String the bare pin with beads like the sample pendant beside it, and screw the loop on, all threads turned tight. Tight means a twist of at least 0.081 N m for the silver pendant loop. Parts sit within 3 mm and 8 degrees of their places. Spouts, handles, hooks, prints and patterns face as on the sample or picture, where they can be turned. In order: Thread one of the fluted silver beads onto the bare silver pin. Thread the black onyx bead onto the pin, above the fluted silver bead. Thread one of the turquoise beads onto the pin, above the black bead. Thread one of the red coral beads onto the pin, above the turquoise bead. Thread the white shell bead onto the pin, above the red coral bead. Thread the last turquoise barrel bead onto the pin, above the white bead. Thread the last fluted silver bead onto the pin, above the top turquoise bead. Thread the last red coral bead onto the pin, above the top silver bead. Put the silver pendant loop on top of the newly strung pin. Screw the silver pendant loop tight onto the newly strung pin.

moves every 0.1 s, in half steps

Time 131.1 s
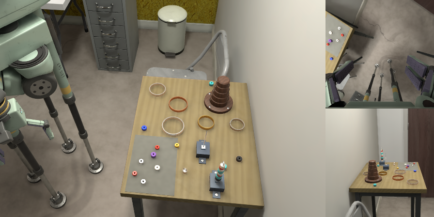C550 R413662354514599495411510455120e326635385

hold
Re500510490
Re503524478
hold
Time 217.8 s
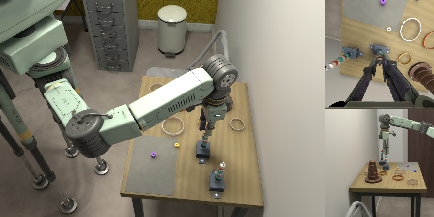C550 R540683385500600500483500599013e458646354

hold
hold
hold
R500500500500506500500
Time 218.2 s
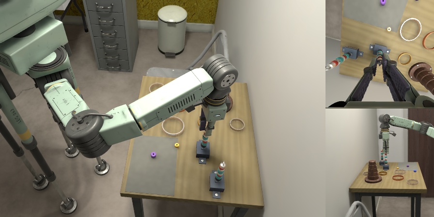C550 R540683385500600500483500599013e458646354

R500500500500542500500
R500500500500584500500
R500500500500604500500
R500500500500610500500
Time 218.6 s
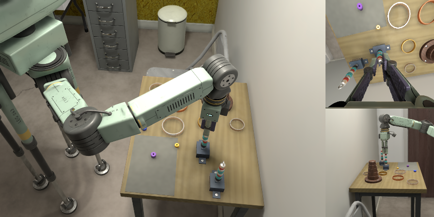C550 R540683385500600500531500595013e457644354

R500500500500608500500
R500500500500610500500
R500500500500610500500e492470508
R500500500500612500500
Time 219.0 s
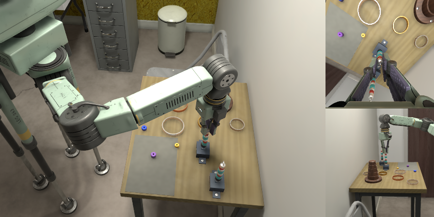C550 R540683385500600500592500539013e456639355

R500500500500610500500
R500500500500612500500
R500500500500612500500e500494502
R500500500500608500500
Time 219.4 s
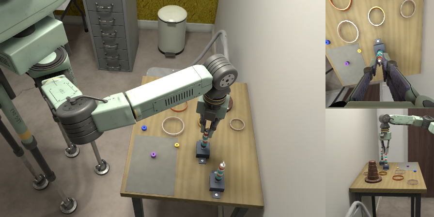C550 R540683385500600500596500471013e455635357

R500500500500608500500e500498500
R500500500500610500500e502506498
R500500500500610500500
R500500500500608500500e500502500
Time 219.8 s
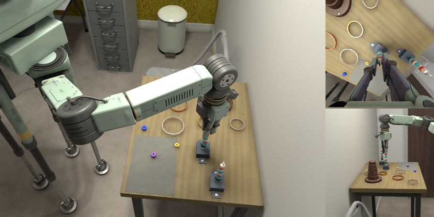C550 R540683385500600500540500408013e455635357

R500500500500610500500e500504498
R500500500500610500500
R500500500500610500500e498498500
R500500500500608500500e502502500
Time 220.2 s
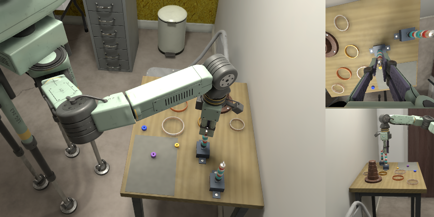C550 R540683386500600500463500407013e454635357

R502500500500610500500
R502500500500608500500e502504500
R500500500500612500500
R500500500500610500500e498500500
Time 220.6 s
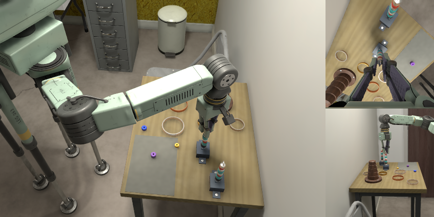C550 R540683385500600500409500459013e455635357

R500500500500610500500e500506496
R500500500500610500500
R500500500500610500500e500504498
R500500498500608500500e500506498
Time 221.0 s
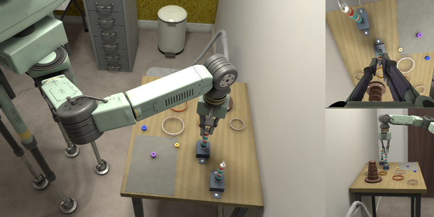C550 R540683385500600500406500535013e455635357

R500500498500608500500
R500500500500602500500
R500500500500568500500
hold
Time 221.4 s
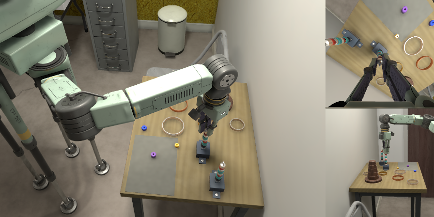C550 R540683385500600500441500581013e454632358

hold
hold
R500500500500500500510
hold
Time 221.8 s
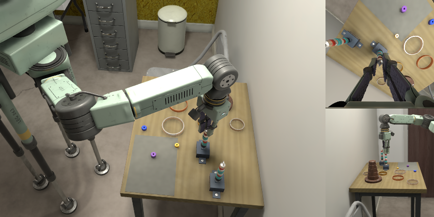C550 R540683385500600501442500581017e454632358

hold
hold
R500500500500476500500
R500500500500436500500
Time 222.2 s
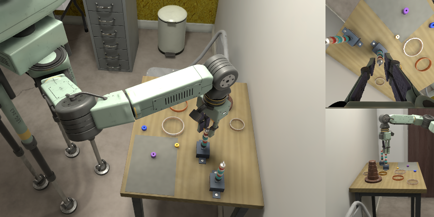C550 R540683385500600501432500574023e454633357

R500500500500404500500
R500498500500394498500
R500500502500388498500
R500500500498388500500e508530492
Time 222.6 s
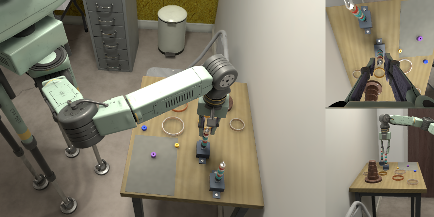C550 R540683385501600501400501507023e455637356

R500500500498390500500
R500500500500392500500
R500500502500388500500
R500500502500390500500
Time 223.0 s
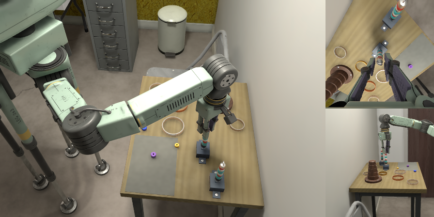C550 R540683386500600501424501435023e457643355

R500500500500392500500
R500500500500392500500
R500502500500390500500e498496500
R500500500498390500500
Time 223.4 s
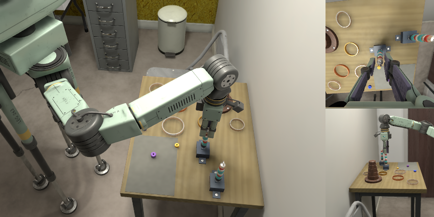C550 R540683385500600501491501400023e458645354

R500498500498392498500
R500500500500390500500e498498500
R500502498500390500500
R500498500500392500500e500500500
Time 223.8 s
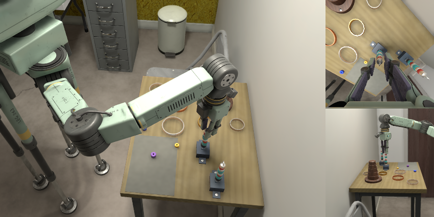C550 R540683385500600500563500423023e457644354

R500502500500388500500
R500500500500390500500e496490502
R500500500500390500500
R500498500500392500500
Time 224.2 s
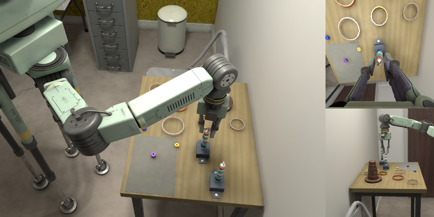C550 R540683385500600500599500489023e457644354

R500500500500388500500
R500502498500388500500e496492500
R498500500500392500500
R500498500498392500500
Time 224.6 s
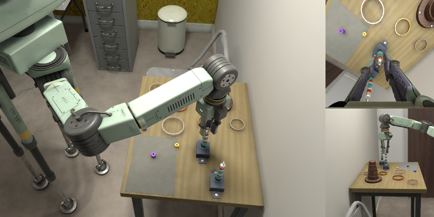C550 R539683385500600500579500561023e457644354

R502502500500390500500e500504500
R502500500500388500500e494490502
R498498500500392500500
R500498500500392500500
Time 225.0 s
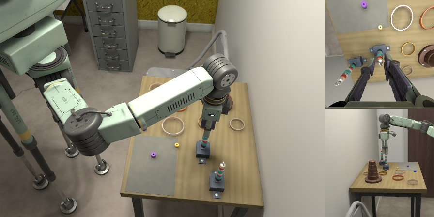C550 R539683385500600500512500599023e457644354

R502502500500414500500
R500502500500456500500
R498500500500486500500
hold
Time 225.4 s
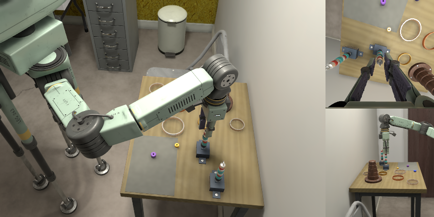C550 R540683385500600501482499598023e458647354

R500500500500500500477
hold
hold
hold
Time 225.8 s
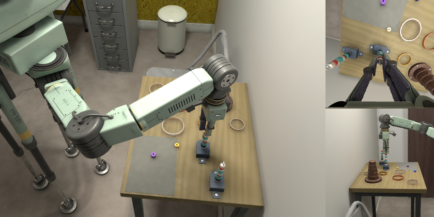C550 R540683385500600501482500598014e458647354

hold
hold
hold
hold
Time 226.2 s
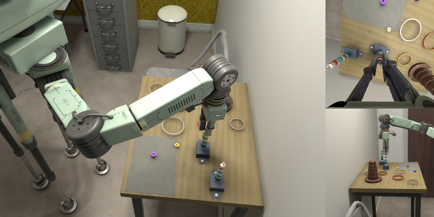C550 R540683385500600501482499598013e458647354

R500500500500524500500
R500502500500566500500
R500502500500598500500
R500502500500606500500
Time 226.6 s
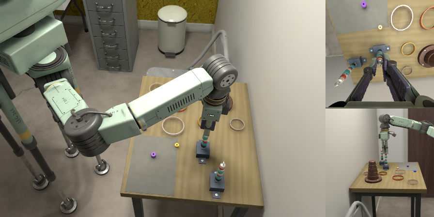C550 R540683385500600501531499595013e458645354

R500502500500608500500
R500502500500608500500
R500502500500608500500e492472506
R500502500500612500500
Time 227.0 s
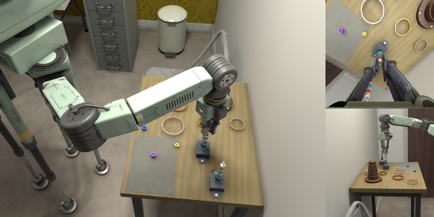C550 R539683385501600500589499546013e456640355

R500502500500608500500
R500502500500608502500
R500502500500608502500
R500502500500610500500e500496502
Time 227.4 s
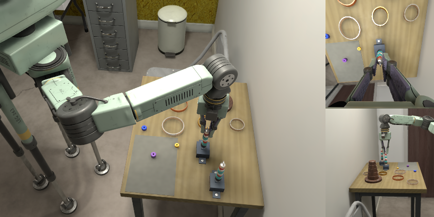C550 R540683386500600500596500472013e455635357

R500502500500612500500
R500502500502610500500e498494502
R500502500500610500500e502504498
R500502500500610500500
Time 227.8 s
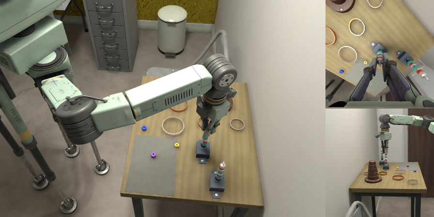C550 R540683386501600500548499412013e454635357

R500502500502608500500e502502500
R500502500502608500500e502506498
R500502500502608500500
R500502500502612500500e502504498
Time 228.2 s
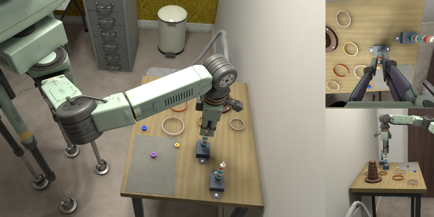C550 R540683385501600500474500404013e454635357

R500502500500612500500e500506498
R502502500500612500500
R502502500500610500500e504504500
R502502500502610500500
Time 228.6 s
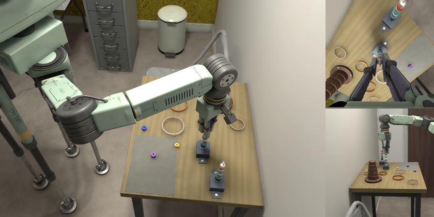C550 R540683385500600500413500450013e455635357

R500502500502608500500e500502498
R500502500500610500500e500506498
R500502500500610500500
R500502500500612500500
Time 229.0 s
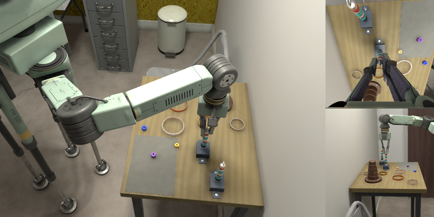C550 R540683385500600500403500526013e455635357

R500502500500612500500e494478508
R500502500500608500500e500500500
R500502498502588500500
R500502500502546500500
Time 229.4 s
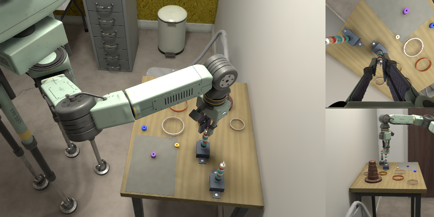C550 R540683385500600501440500580013e454633357

hold
hold
R502502500500498500500
R500502500500498500510
hold
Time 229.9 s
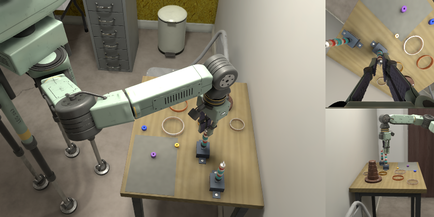C550 R540683385500600500442500581014e454633358

hold
hold
R502498500500476500500
R502498500500436500500e506522492
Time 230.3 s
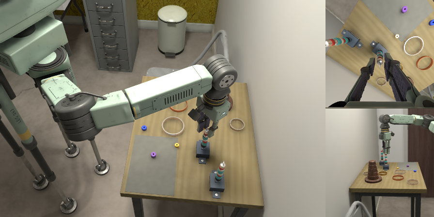C550 R540683385500600500437500578023e454633357

R500498500500404500500
R500500500500390500500
R500500500500390500500
R500500502500390500500
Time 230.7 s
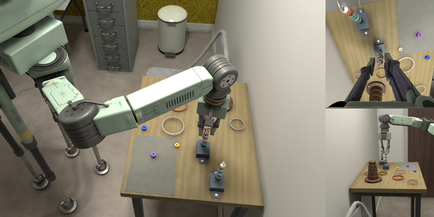C550 R540683385500600501402500518023e456638356

R500500500498388500500
R500500502500390500500
R500500500500390500500
R500500500500390500500
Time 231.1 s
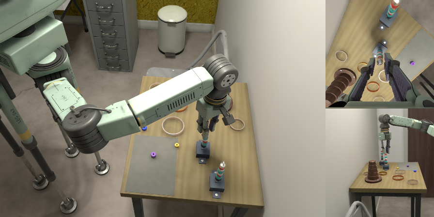C550 R540683385500600501418500443023e457642355

R500502500500390498500
R500500502500392500500e498504498
R500500500500390500500
R500498500500390500500
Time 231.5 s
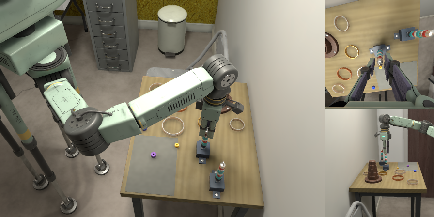C550 R540683386500600500482500402023e458644354

R500502500500390500500e500508498
R500500498500390500500e494488502
R498500500500390500500
R500498500500390498500
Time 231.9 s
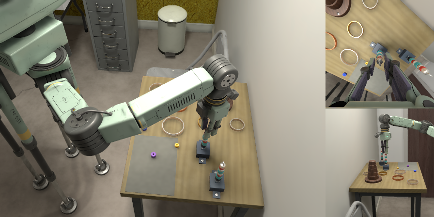C550 R539683385500600500556500417023e458644354

R500502500500392498500e500502498
R500500498500390500500e496488502
R500498500498392500500
R500500500500390500500
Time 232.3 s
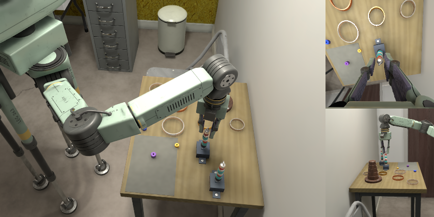C550 R540683385500600500598500480023e457644354

R500502500500390500500e502506498
R500500498500390500500e498490502
R500498500500390500500
R500500500500390500500
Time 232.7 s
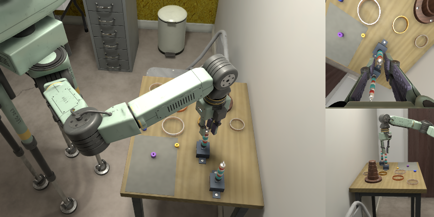C550 R539683385500600500584500555023e457644354

R500502500500390500500e498498500
R500500500500392498500e498486502
R500498500500392498500
R500500500500388500500
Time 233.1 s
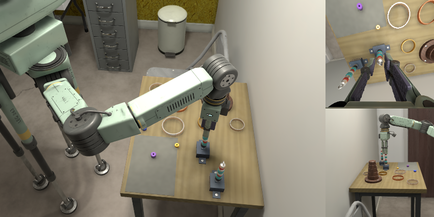C550 R540683385501600501521499598023e457644354

R502502500498414500500
R502500500498454500500
hold
hold
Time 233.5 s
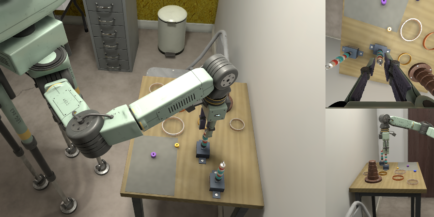C550 R540683385500600500482500598023e458646354

R500500500500500500477
hold
hold
hold
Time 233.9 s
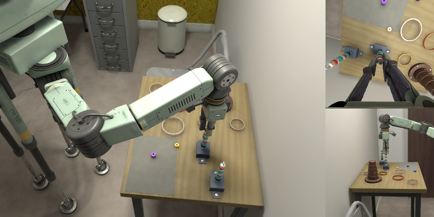C550 R540683385500600500482500598014e458646354

hold
hold
hold
hold
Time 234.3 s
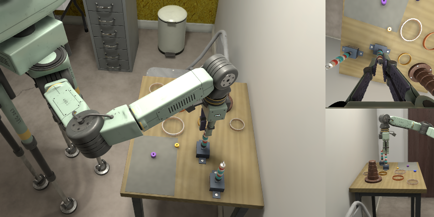C550 R540683385500600500482500598013e458646354

R500500500500524500500
R500502500500568500500
R498502500500600500500
R498502500502614500500
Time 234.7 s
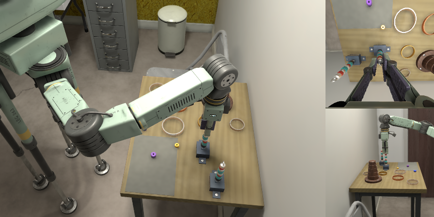C550 R540683385500600500521500598013e458645354

R500502500502616500500
R500502500500614500500
R500502500500616500500
R500502500500616500500
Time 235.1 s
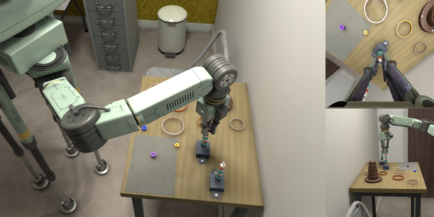C550 R539683385501600500585500553013e456640355

R500502500502616500500
R500502500500616500500
R500502500500616500500
R502502500500616500500e498492504
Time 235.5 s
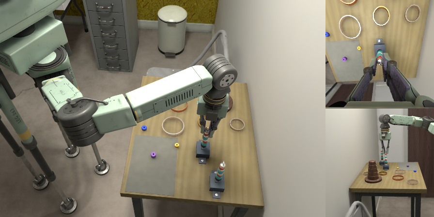C550 R539683385500600500597500474013e455635356

R500502500502616500500
R500502500502616500500e498498500
R500502500500594500500e502508496
R500502500500550500500
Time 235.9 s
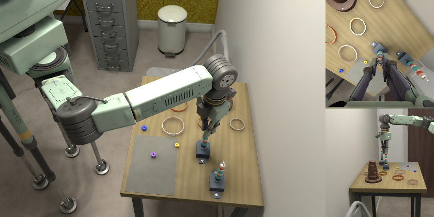C550 R540683386500600501558500419013e455636356

R500502498500516500500
hold
hold
R500502500498502500515
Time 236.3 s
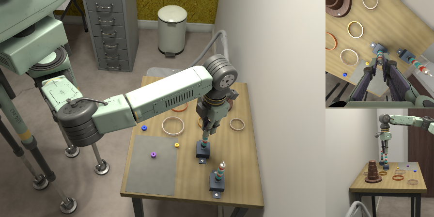C550 R540683386500600501548501412013e455636356

hold
hold
hold
R500498500
